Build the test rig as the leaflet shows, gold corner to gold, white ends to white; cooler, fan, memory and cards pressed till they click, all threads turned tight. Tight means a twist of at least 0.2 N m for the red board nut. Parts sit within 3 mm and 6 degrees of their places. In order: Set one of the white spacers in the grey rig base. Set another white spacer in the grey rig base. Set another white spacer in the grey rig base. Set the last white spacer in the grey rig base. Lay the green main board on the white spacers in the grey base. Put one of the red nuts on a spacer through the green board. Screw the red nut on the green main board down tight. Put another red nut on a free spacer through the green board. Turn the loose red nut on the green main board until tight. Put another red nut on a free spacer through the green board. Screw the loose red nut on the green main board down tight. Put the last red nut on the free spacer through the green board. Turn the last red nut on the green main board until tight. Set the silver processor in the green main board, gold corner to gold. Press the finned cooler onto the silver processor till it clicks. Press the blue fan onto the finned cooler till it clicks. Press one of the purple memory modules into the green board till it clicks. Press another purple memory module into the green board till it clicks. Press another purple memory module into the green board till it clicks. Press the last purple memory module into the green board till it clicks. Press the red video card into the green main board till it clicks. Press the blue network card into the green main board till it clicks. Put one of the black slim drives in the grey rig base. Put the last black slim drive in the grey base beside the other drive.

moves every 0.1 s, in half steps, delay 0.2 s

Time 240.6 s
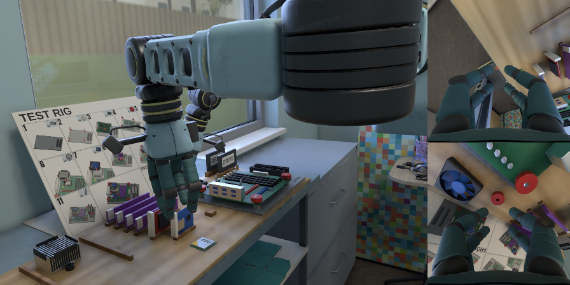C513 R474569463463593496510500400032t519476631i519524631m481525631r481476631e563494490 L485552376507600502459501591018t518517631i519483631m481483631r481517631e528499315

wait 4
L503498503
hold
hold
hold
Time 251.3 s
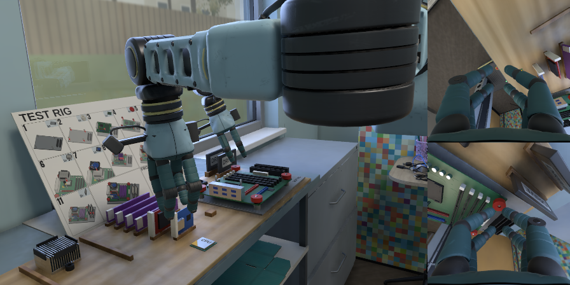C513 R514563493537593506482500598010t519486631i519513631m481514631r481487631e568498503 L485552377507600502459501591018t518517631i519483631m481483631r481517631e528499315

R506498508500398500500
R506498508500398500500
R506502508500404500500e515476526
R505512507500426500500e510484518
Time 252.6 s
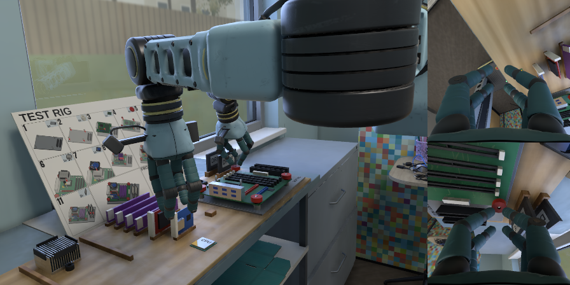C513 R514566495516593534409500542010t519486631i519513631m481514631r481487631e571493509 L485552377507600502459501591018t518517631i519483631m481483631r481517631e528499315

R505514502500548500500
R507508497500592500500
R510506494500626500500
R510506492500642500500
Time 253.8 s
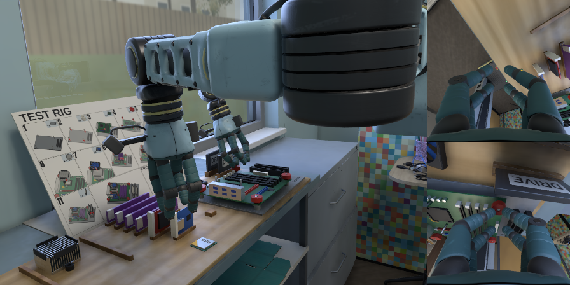C513 R515568491529593478559500581009t518487630i519513630m481514631r481487631e575502513 L485552377507600502459501591018t518517631i519483631m481483631r481517631e528499315

R492506497497650499500
R491506499497648499500
R492506501497648499500t500498501
R493506503496648502500
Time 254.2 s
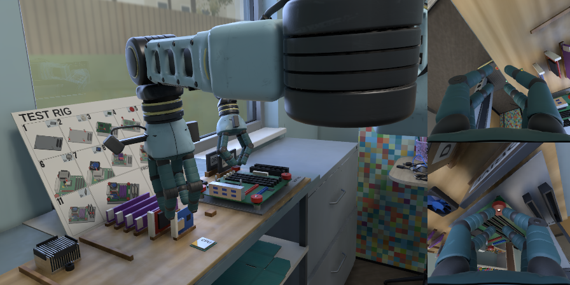C513 R513568490503593464600501509009t519487631i519513631m481514631r481487631e586500525 L485552377507600502459501591018t518517631i519483631m481483631r481517631e528500315

R493506505496650502500
R494506507497648503500
R495506509497648503500
R498506510497648503500
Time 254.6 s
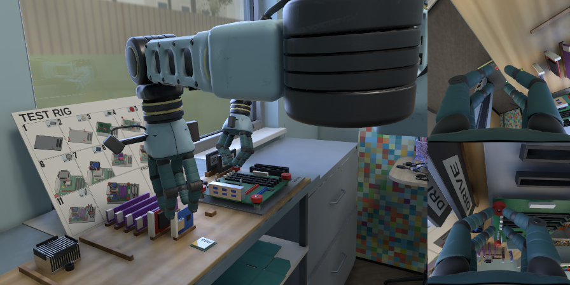C513 R510568491473593477566501425011t519486631i519514631m481514631r481487631e593494531 L485552377507600502459501591018t518517631i519483631m481483631r481517631e528500315

R498506512497648503500
R500506511500640504500
R499506509500602504500
R500506506502558504500
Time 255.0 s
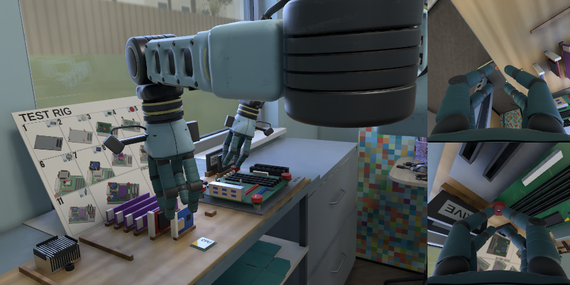C513 R510568493464593501499500400011t519486631i519513631m481514631r481487631e591490528 L485552377507600502459501591018t518517631i519483631m481483631r481517631e528500315

Rt500501500
R500506504i500504502
hold
hold
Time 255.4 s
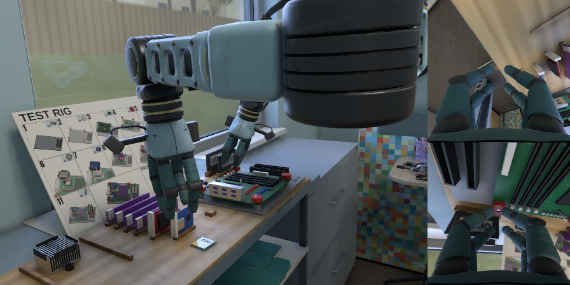C513 R510568494465593513465500406011t519486631i519513631m481514631r481487631e588490527 L485552377507600502459501591018t518517631i519483631m481483631r481517631e528500315

R499498503t499499500i500506502m500502500r500498500
R499492503501492502500
R499492498500454500500t499498499i500507502r500498500e515494511
R501494493500408500500i500505501e527496519
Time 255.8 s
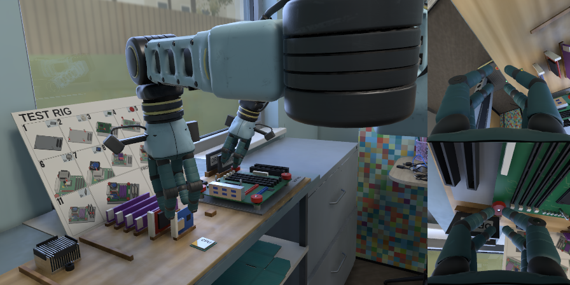C513 R510568494466593513465500406012t518486631i519514631m481514631r481486631e588490527 L485552377507600502459501591018t518517631i519483631m481483631r481517631e528500315

R504496490500374500500t501499500i500500499
R506496489499358503500i500497499
R507498491499354503500
R507498491499352503500i500497499
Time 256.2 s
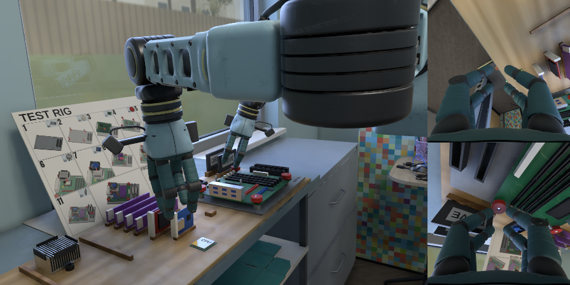C513 R510567492465593491525500403018t519484631i519518632m481516631r481485631e593490530 L485552377507600502458501591018t518517631i519483631m481483631r481517631e528500315

R510498492499350503500
R511498491498350501500
R515498494496348502500
R516500496496350502500
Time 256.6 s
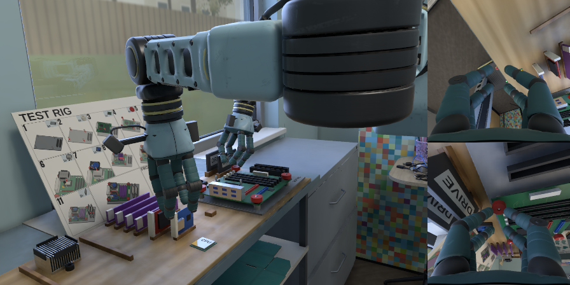C513 R511567491480593470583500444015t519484631i519516631m481516631r481485631e592497529 L485552377507600502459501591018t518517631i519483631m481483631r481517631e528500315

R514500498496350502500
R513498501498350501500
R515498505500350500500
R514498507500350500500
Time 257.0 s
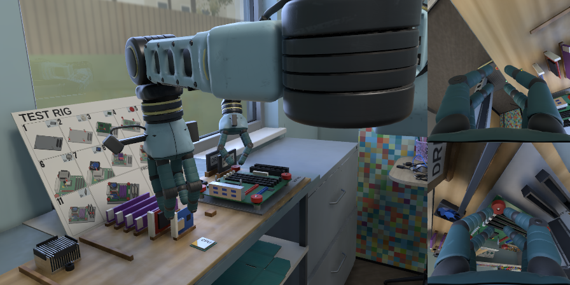C513 R513567490510593464597500526015t519484631i519516631m481516631r481485631e581501520 L485552377507600502458501591018t518517631i519483631m481483631r481517631e528500315

R510498509500352500500
R509498511500352500500
R505498513501352502500
R504498514501350502500t500501500i500499500m500498500r500501500e478476468
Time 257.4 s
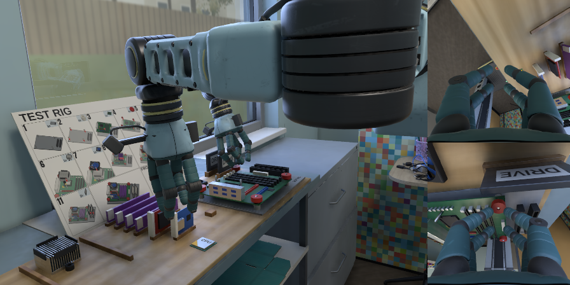C513 R515567491534593483544501590015t519484631i519516631m481516631r481485631e571501508 L485552377507600502458501591018t518517631i519483631m481483631r481517631e528500315

R499498513502350499500t500507497i500489496m500489496r500511496e490474482
R499500513502350499500t500501499i500498499m500498499r500502499e501470502
R496500510502352499500t500509496i500486494m500486494r500514494
R495500509500360500500t500498502i500503502m500504502r500496502
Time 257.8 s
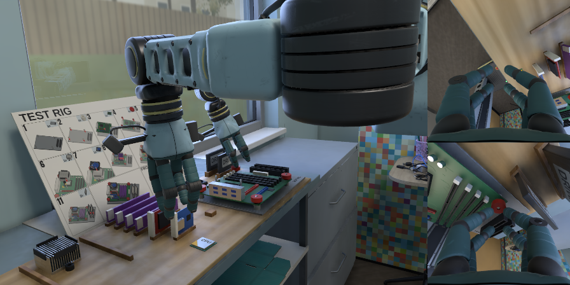C513 R516567494534593514461500592008t519487630i519511630m481511630r481489630e569497505 L485552377507600502459501591018t518517631i519483631m481483631r481517631e528499315

R496504506499400498500i500504502m500504502r500496502
R499510503499452498500t500496502
R504510500500526500500
R509510496500586500500t500497501
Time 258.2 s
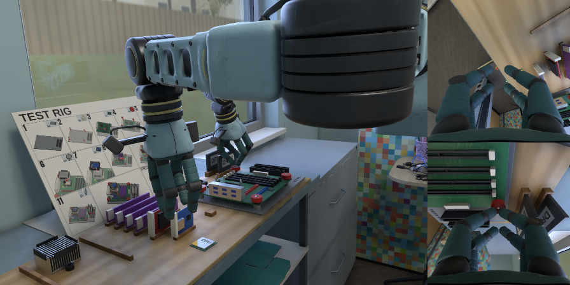C513 R514567496517593533410500544005t519489630i519511630m481511631r481489630e571494509 L485552377507600502459501591018t518517631i519483631m481483631r481517631e528500315

R510510494500626500500t500496501i500504501
R511510491500644500500t500496502i500504502
R509510490500650500500i500505502
R508510488499652498500i500506502
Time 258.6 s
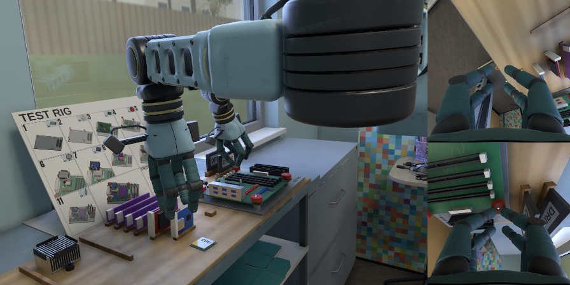C513 R515568495529593523438500578006t518488630i519511630m481513631r481487631e569497505 L485552377507600502459501591018t518517631i519483631m481483631r481517631e528499315

R506510489499652498500t500499500i500507503
R504508490499652498500t500501499
R502508490498652496500i500508504
R500508489497652497500i500509504
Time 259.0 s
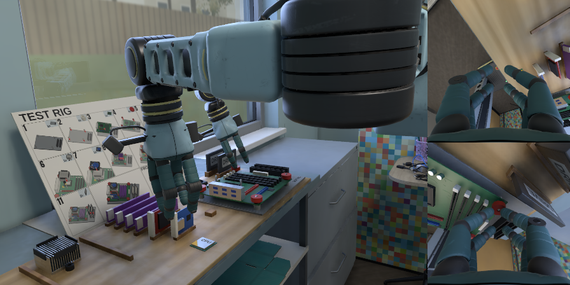C513 R515568492534593490528500596008t518485631i519510629m481513631r481487631e571501508 L485552377507600502458501591018t518517631i519483631m481483631r481517631e528500315

R498508490497652497500i500510505
R495508493497652497500i500511505e565500573
R493508494495652498500i500511505e572496570
R492510497496652500500i500512505e574488564
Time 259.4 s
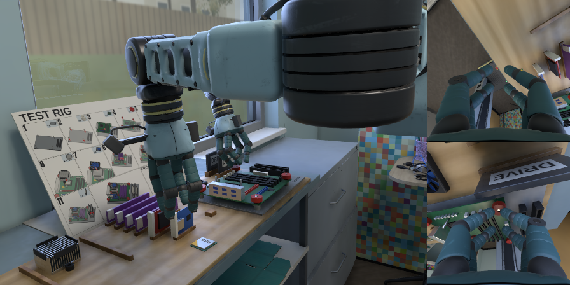C513 R514568490518594470585501552008t518486631i519510629m481513631r481487631e580501519 L485552377507600502459501591018t518517631i519483631m481483631r481517631e528500315

R493510499496654500500i500512505e566480555
R494510500496654500500i500512505e554476542
R493510503494652500500i500513505e543468530
R493510505494652502500e524464516
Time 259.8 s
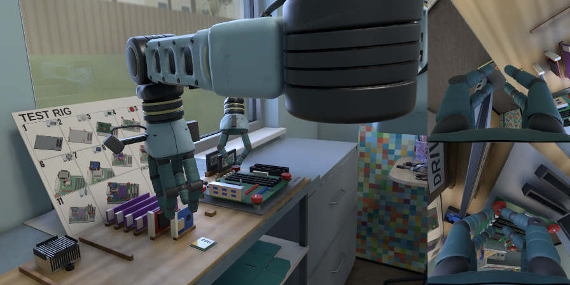C513 R511568490488594467595502470008t518486631i519511630m481513631r481487631e591497529 L485552377507600502459501591018t518517631i519483631m481483631r481517631e528500315

R497510508494650502500i500514505
R497512508494650502500i500514505
R499512509495652504500
R500512511497644503500i500515505
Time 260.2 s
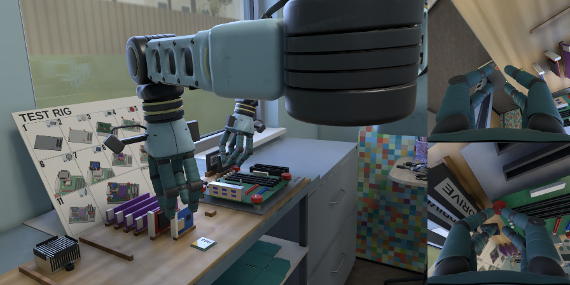C513 R510568492467593487541502409009t518486631i519511630m481513631r481487631e593491530 L485552377507600502459501591018t518517631i519483631m481483631r481517631e528499315

R499510509500606504500i500516506
Ri500517506
Ri500517506
Ri500518505
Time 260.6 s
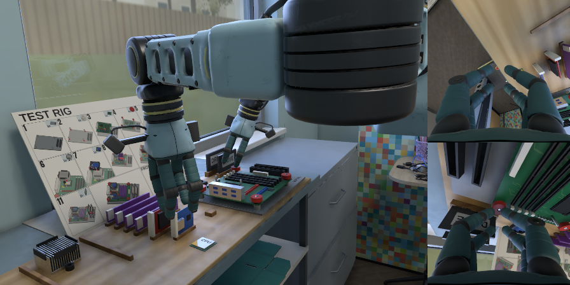C513 R510568494465593511472501404008t518486631i519511630m481513631r481487631e589490527 L485552377507600502459501591018t518517631i519483631m481483631r481517631e528499315

R501512502499506503500
Ri500518504
hold
Ri500519504
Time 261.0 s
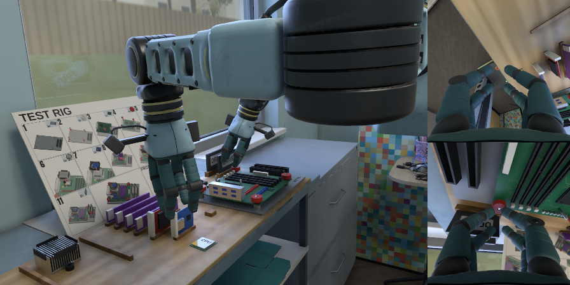C513 R510567494465593513466500406009t518486631i519512631m481513631r481487631e589490527 L485552377507600502459501591018t518517631i519483631m481483631r481517631e528499315

Rt500498500i500521504m500502500r500498500
R500506500i500522504
R500500500500498500500i500522504
R498496496500460500500i500514502e512492508
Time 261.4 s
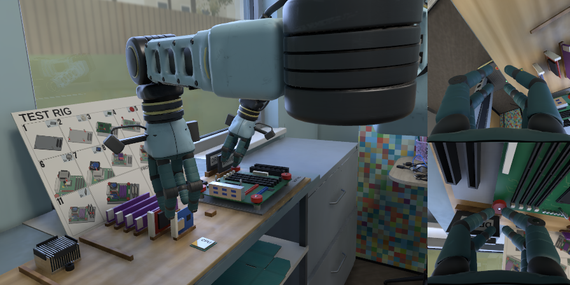C513 R510567494465593513466500406011t518485631i519513631m481514631r481486631e589490527 L485552377507600502459501591018t518517631i519483631m481483631r481517631e528499315

R501494493500414500500i500499500
R503494492500378500500i500488497
R505498491500360500500i500486497
R505498491499354503500
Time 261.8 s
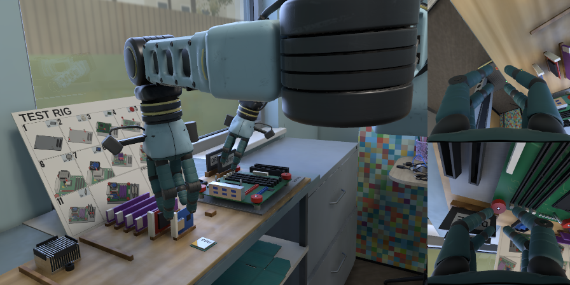C513 R509567493464593503493500400028t518484631i519528634m481515631r481485631e592489529 L485552377507600502458501591018t518517631i519483631m481483631r481517631e528499315

R505498491499352503500
R509498490499350503500
R512498493499348503500
R515498494496348502500
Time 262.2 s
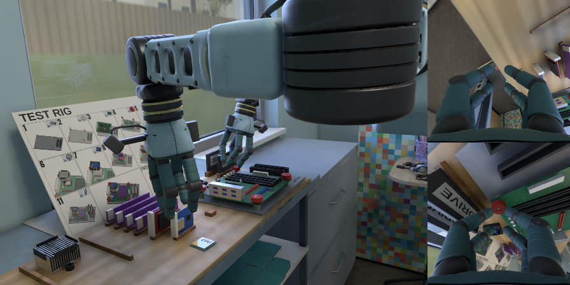C513 R510567491474593476568500427016t518484631i519517632m481515631r481485631e593495530 L485552377507600502459501591018t518517631i519483631m481483631r481517631e528499315

R516498496496350502500
R514500498498350501500
R515500500498350501500
R515498505498350501500
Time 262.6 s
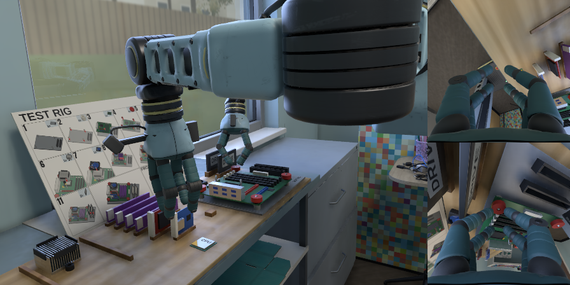C513 R513567490501593463600500504016t518484631i519516631m481515631r481485631e584501523 L485552377507600502458501591018t518517631i519483631m481483631r481517631e528499315

R513498505500350500500
R512498508500350500500
R509498511500352500500
R505498513500352500500
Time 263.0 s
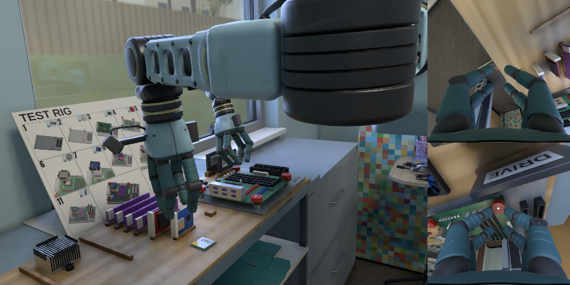C513 R515567491529593476563501578016t518484631i519516631m481515631r481485631e573501511 L485552377507600502458501591018t518517631i519483631m481483631r481517631e528499315

R502498514502352499500t500502500i500497500m500498500r500502500
R499500513503350501500t500506498i500489496m500489496r500511496
R498500512502350499500t500502500i500498500m500498500r500502500e500470500
R496500512500350500500t500509497i500486494m500485494r500514494 Le500504500
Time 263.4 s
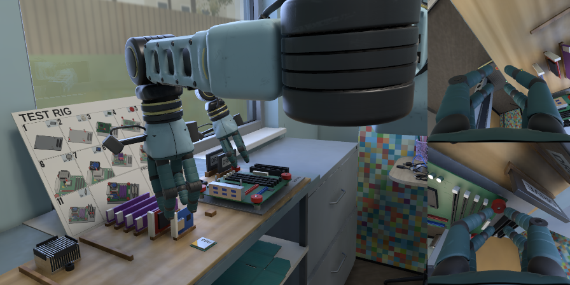C513 R516567493537593506484501599013t518485631i519515631m481515631r481485631e569499505 L485552377507600502459501591018t518517631i519483631m481483631r481517631e528499315

R495500509500356500500t500498501i500503501m500504501r500496501
R496504506500394500500t500498501i500504501
R501508502499446498500r500493503
R504510500499520498500
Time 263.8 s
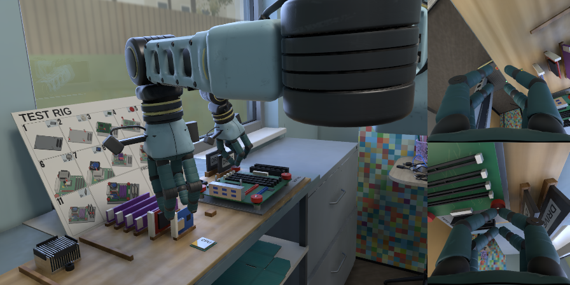C513 R514568496520593532416500554001t518490630i519508629m481508629r481492629e571494509 L485552377507600502459501591018t518517631i519483631m481483631r481517631e528500315

R509510496500582500500t500497502
R510510494500624500500t500496502i500503502
R510510492500642500500t501496502i500504502
R509510490500650500500
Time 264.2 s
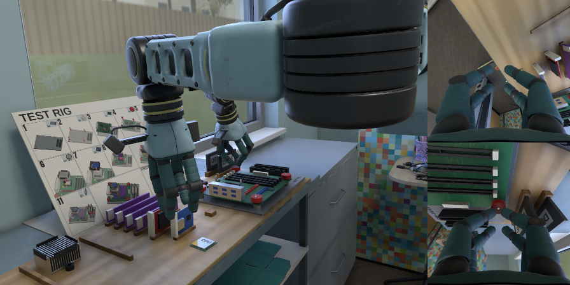C513 R515568495523593529422500563006t518489630i519511630m481513631r481486631e570496507 L485552377507600502459501591018t518517631i519483631m481483631r481517631e528500315

R508510488500652500500t502495502i500505503
R504510488499652498500i500506503
R502510488499652498500t501497501
R502510488498652496500t500501499i500508503e533512549
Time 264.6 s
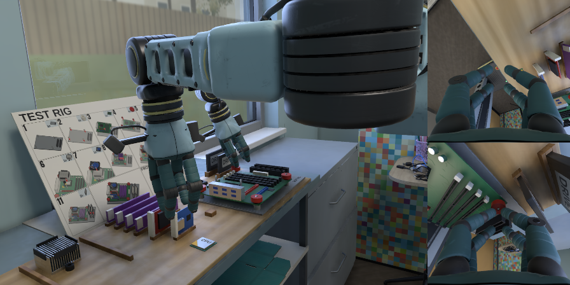C513 R516568493536593502493500600009t519486632i519511630m481513631r481486631e570501506 L485552377507600502459501591018t518517631i519483631m481483631r481517631e528500315

R501510491498652496500t499502499
R499510492497652497500i500509503
R496510491497654497500i500510504
R493508494495654498500t500501500i500511505
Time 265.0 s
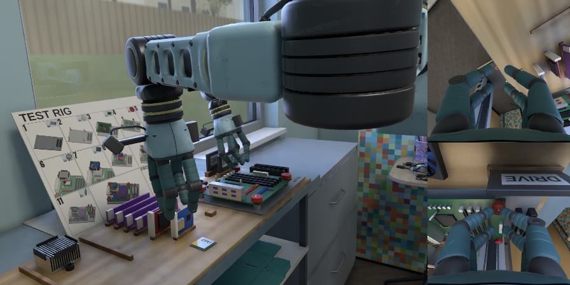C513 R514568491525594475570500571008t519485631i519510629m481513631r481486631e577501516 L485552377507600502458501591018t518517631i519483631m481483631r481517631e528500315

R492508497496654500500i500511505
R493508499496652500500i500512506
R494510500496652500500i500512505e560474545
R493510503494652500500i500513505e541462531
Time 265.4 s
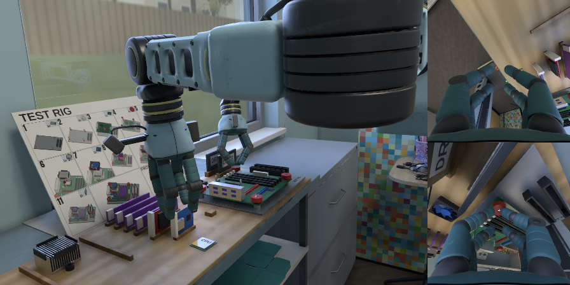C513 R512568490497594465600501493008t519486631i519511629m481513631r481486631e588500527 L485552377507600502459501591018t518517631i519483631m481483631r481517631e528500315

R493510505494652502500e525462518
R494512507494652502500i500513505e509462505
R497512508494652502500i500513505
R498512510495652504500i500514505
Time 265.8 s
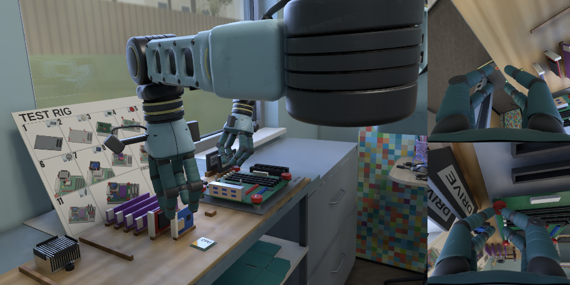C513 R510568491471594480561502421009t519486631i519512630m481514631r481486631e594493531 L485552377507600502459501591018t518517631i519483631m481483631r481517631e528500315

R500512511497646503500
R499510509500610504500i500516505
hold
Ri500517505
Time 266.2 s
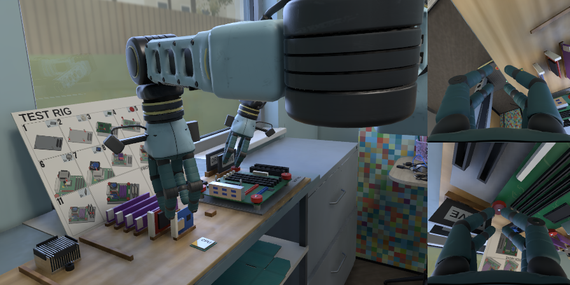C513 R510568493464593506483500401008t519486631i519511630m481514631r481486631e589490528 L485552377507600502459501591018t518517631i519483631m481483631r481517631e528500315

R500510504501512502500
Ri500517505
R501512502i500517505
Ri500517505
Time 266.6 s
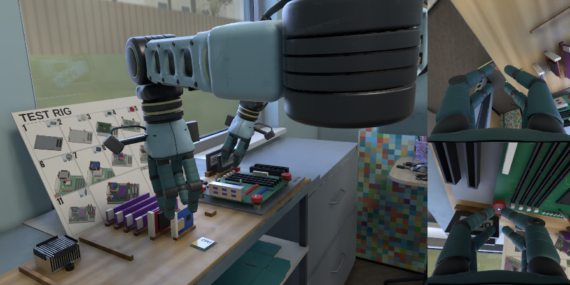C513 R510568494465593513466501406009t519486631i519512631m481514631r481486631e588490527 L485552377507600502459501591018t518517631i519483631m481483631r481517631e528500315

hold
R500508500t500498500i500520505m500502501r500498500
R500502500i500521505
R499498498500480500500i500521504
R498494496498436501500i500505500m500501500e521494515
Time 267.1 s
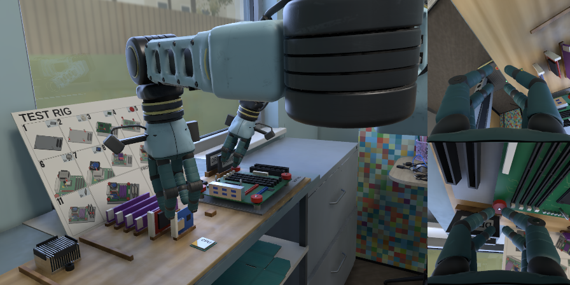C513 R510568494465593513466501406012t519486631i519514632m481514631r481485631e588490527 L485552377507600502459501591018t518517631i519483631m481483631r481517631e528500315

R500496489498394501500i500503500
R504496490498368501500i500493498
R507498491499358503500i500491498
R506498493499354503500i500492498
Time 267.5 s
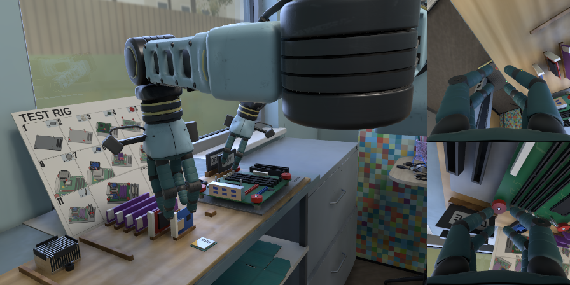C513 R509568493464593499503500400024t519485631i519525634m481515631r481484631e592490530 L485552377507600502458501591018t518517631i519483631m481483631r481517631e528500315

R508500492499352503500i500495498
R510498492499350503500
R512498493496348502500i500498499
R515498494496348502500
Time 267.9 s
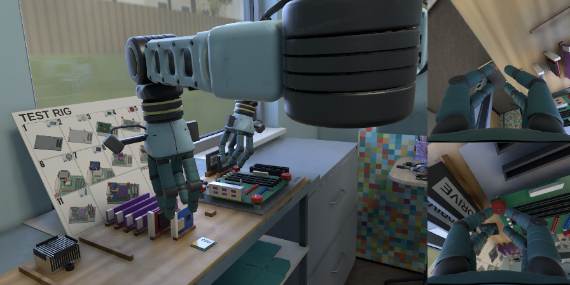C513 R510568491476593473575500434016t519485631i519517632m481515631r481484631e593496530 L485552377507600502459501591018t518517631i519483631m481483631r481517631e528500315

R516498496498350501500
R515498500498350501500
R514498503498350501500
R513500505498350501500
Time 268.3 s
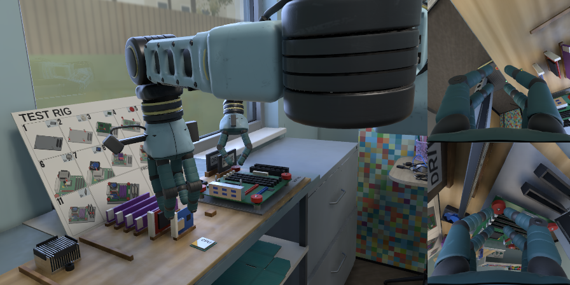C513 R513568490505593463599500514015t519485631i519516631m481515631r481484631e583501522 L485552377507600502459501591018t518517631i519483631m481483631r481517631e528500315

R512500508500350500500
R511500511500352500500
R507498512500352500500
R505498513500352500500
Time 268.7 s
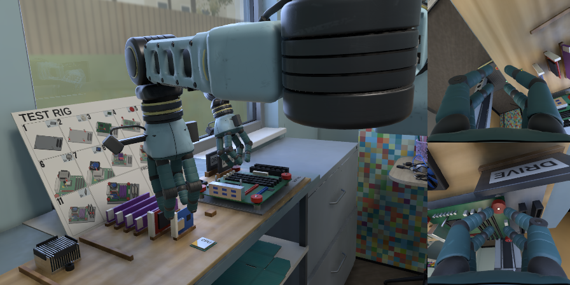C513 R515568491531593479555501584015t519485631i519516631m481515631r481484631e572501510 L485552377507600502459501591018t518517631i519483631m481483631r481517631e528500315

R502498514503350501500t500503499i500496499m500496499r500505499
R499498513503350501500t500509496i500486494m500486494r500515494
R496498512502350499500t500504499i500494498m500494498r500507498e503468507
R496498510500352500500t500499501i500501501m500502501r500498501e508466520
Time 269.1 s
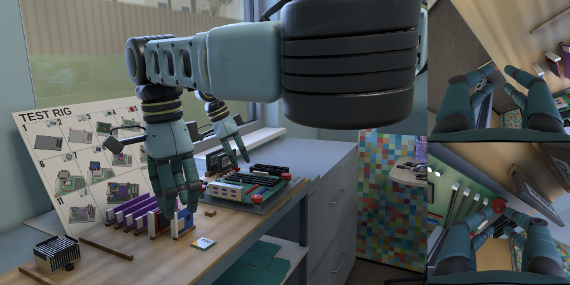C513 R516568494536593509473501596012t519486631i519514631m481514631r481486631e569499505 L485552377507600502459501591018t518517631i519483631m481483631r481517631e528500315

R497502508499374498500i500506503m500506503e514470524
R500508504499418498500
R502512499500482500500
R506512498500552500500r500499500
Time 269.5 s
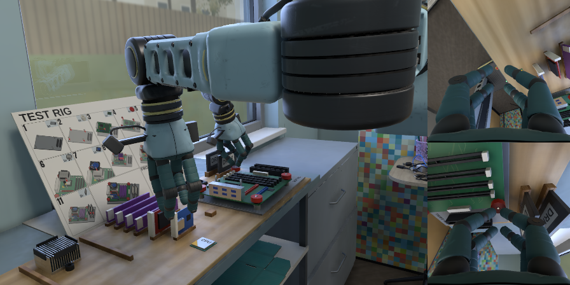C513 R514568496518593533413500549008t519488631i519512630m481512631r481488631e571494509 L485552377507600502459501591018t518517631i519483631m481483631r481517631e528500315

R509510496500606500500t500497501
R510510494500636500500
R509510490500646500500t501496502
R506510489502650499500
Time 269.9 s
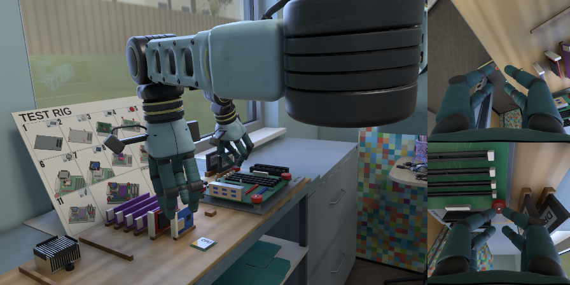C513 R515568495526593526429501570009t518488630i519513631m481513631r481487631e569497506 L485552377507600502459501591018t518517631i519483631m481483631r481517631e528499315

R506510489502652499500
R502510490502652499500t502496502
R500510489501652497500t502495502
R498510490501652497500
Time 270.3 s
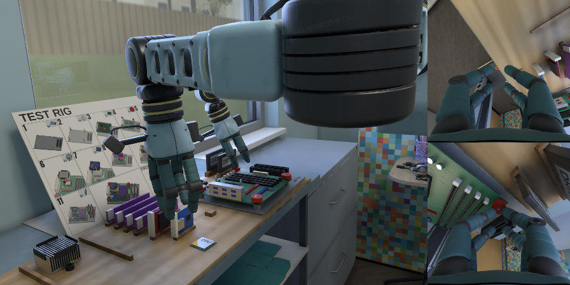C513 R516568492536593494515501599008t518488630i519513631m481513631r481487631e570501506 L485552377507600502459501591018t518517631i519483631m481483631r481517631e528499315

R495510493499652498500
R493510494499654498500t502494503e562502576
R492510497497654497500t502493503
R491510499497654497500
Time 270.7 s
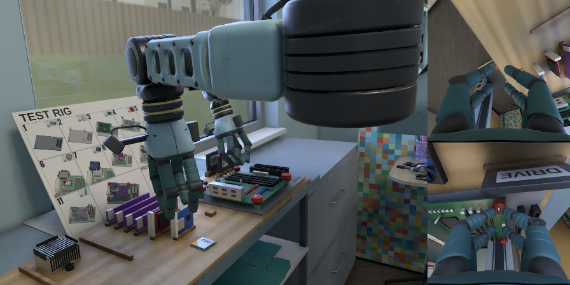C513 R514568490522593472577501563008t518489630i519513631m481513631r481486631e578502517 L485552377507600502459501591018t518517631i519483631m481483631r481517631e528500315

R492510501497654497500t502492503
R491510504495652498500
R492510506495652498500t502491504
R493510509495652498500
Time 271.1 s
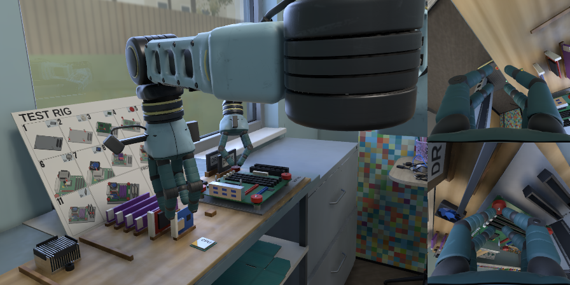C513 R512568490492594466598502483008t518489630i519513631m481513631r481486631e590499528 L485552376507600502458501591018t518517631i519483631m481483631r481517631e528500315

R494510511494652500500t502490504
R497512514494652500500t502490503
R500512515494652502500e479468485
R502512514496652502500t502490503
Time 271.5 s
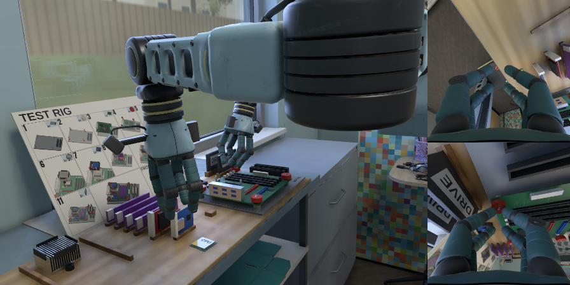C513 R510568491468593483552502415008t519488631i519513631m481513631r481486631e594493531 L485552376507600502458501591018t518517631i519483631m481483631r481517631e528500315

R502512514497630503500
R503512512497586503500t502490503
hold
R505512507498518501500
